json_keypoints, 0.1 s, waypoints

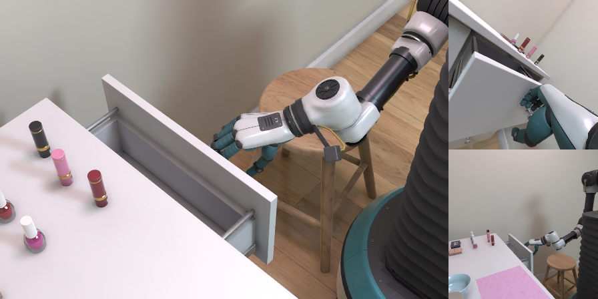R 430 -350 704, 34 -27 -90, 71 -56 43, 49, tips 15 14 124, 20 77 125, 4 79 125, -13 80 122, -28 81 109. Camera 978 166 1669, -45 -45 -77, -69 73 -2
{"arm": {"points": [388.4, -318.0, 812.4, 405.4, -330.6, 689.3, 454.1, -369.1, 719.3], "thumb": [14.9, 14.0, 124.0], "index": [20.0, 76.7, 125.4], "middle": [4.0, 79.1, 125.3], "ring": [-12.6, 79.6, 121.7], "little": [-27.9, 81.5, 109.4]}}

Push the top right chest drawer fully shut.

{"arm": {"points": [443.7, -314.9, 810.6, 461.5, -328.2, 686.9, 514.2, -368.8, 721.6], "thumb": [15.1, 14.7, 123.9], "index": [25.9, 90.6, 124.4], "middle": [4.1, 78.5, 125.3], "little": [-27.7, 80.0, 109.2]}}
